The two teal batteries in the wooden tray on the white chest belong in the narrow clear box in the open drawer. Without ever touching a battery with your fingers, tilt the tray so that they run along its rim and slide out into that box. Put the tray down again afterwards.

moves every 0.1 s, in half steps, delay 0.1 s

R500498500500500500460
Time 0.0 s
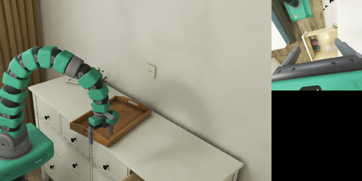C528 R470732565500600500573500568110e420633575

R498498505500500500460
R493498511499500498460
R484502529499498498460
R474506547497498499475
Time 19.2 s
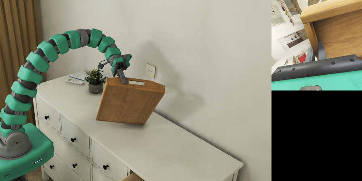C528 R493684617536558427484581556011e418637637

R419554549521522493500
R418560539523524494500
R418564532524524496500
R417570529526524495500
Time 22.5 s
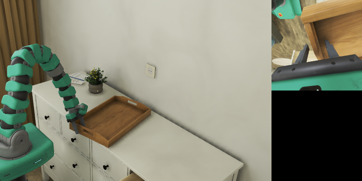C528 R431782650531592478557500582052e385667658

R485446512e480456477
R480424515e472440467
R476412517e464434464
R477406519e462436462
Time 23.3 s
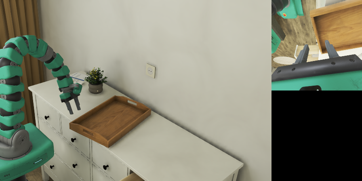C528 R423750656532592479556499583052e373645644

R494448506e488474483
R497470503e493486492
Re497496499
R500494500
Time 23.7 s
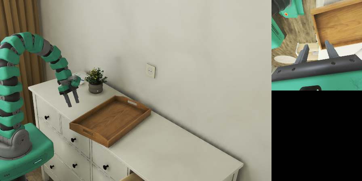C528 R421740657531592478557500582052e370638639

hold
R500498500
hold
hold
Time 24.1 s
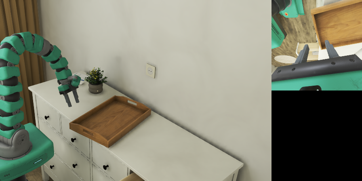C528 R421740657531592478557500582052e370638639

hold
hold
hold
hold
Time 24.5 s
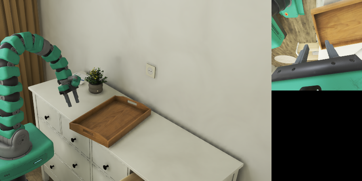C528 R421740657531592478557500582052e370638640

hold
hold
hold
hold
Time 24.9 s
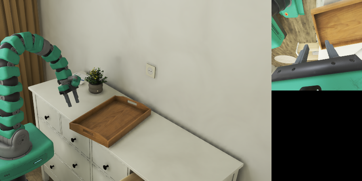C528 R421740657531592478557500582052e370638640

done
